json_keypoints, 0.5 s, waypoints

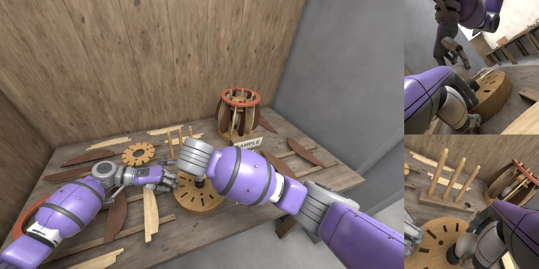R 475 -9 111, 0 0 -100, 97 -24 0, 38, tips 15 19 124, 24 72 125, 6 73 125, -10 43 56. L 462 98 40, 6 -57 -82, -8 82 -57, 18, tips 15 -30 124, 24 -63 126, 6 -64 126, -10 -40 66. Base. Camera 147 -4 558, 77 -4 -64, -5 -100 0
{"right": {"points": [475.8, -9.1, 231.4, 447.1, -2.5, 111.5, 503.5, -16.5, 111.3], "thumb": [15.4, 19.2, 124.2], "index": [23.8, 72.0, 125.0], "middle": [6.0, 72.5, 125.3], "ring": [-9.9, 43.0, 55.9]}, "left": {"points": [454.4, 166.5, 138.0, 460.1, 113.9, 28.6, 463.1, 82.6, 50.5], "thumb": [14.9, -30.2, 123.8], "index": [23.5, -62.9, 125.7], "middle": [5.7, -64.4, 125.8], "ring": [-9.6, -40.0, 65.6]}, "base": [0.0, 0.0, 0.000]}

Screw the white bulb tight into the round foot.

{"right": {"points": [475.8, -8.9, 231.4, 443.1, -1.5, 111.6, 507.3, -17.4, 111.3], "thumb": [15.4, 14.1, 124.3], "index": [24.0, 76.5, 125.0], "middle": [6.0, 77.1, 125.4], "ring": [-9.9, 43.0, 55.8]}, "left": {"points": [454.6, 166.4, 137.2, 460.2, 113.4, 28.1, 463.1, 83.1, 49.3], "thumb": [14.7, -30.1, 123.8], "index": [23.5, -62.8, 125.7], "middle": [6.5, -60.5, 123.9], "ring": [-9.7, -40.8, 65.3]}, "base": [0.0, -0.1, 0.000]}
